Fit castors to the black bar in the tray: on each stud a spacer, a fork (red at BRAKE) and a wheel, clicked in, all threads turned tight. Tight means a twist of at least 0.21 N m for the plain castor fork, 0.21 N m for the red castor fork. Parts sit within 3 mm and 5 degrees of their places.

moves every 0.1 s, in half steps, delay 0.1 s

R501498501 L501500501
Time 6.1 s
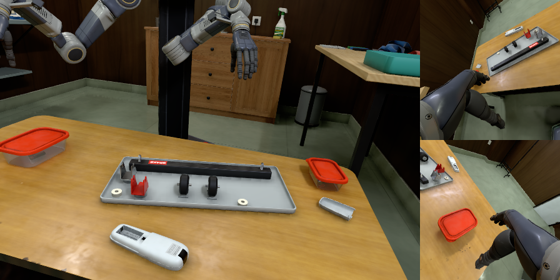C523 R359538445500600500520500402096t515488623i521606624m504606625r487607622l472604602e367532530 L528537492500600500480500598096t515512623i521394624m504394625r487393622l472396602e469528544

B502503499
B507511496
B514521491
B521532487
B526540484
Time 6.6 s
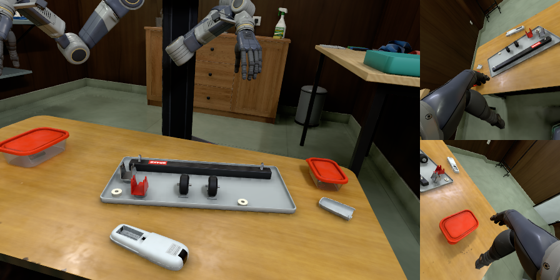C523 R365538444500600500518500402096t515488623i521606624m504606625r487607622l472604602e375532528 L534537487500600500482500598096t515512623i521394624m504394625r487393622l472396602e477528540

B530546481
B533550479
B535552478
B535551478
B533549480
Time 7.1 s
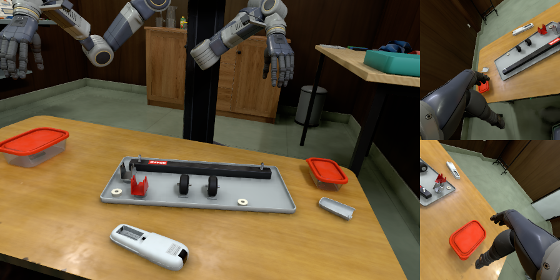C523 R385538440500600500510500401096t515488623i521606624m504606625r487607622l472604602e401532522 L558537469500600500490500600096t515512623i521394624m504394625r487393622l472396602e504528527

B529544482
B524537485
B519529488
B513519492
B506508496
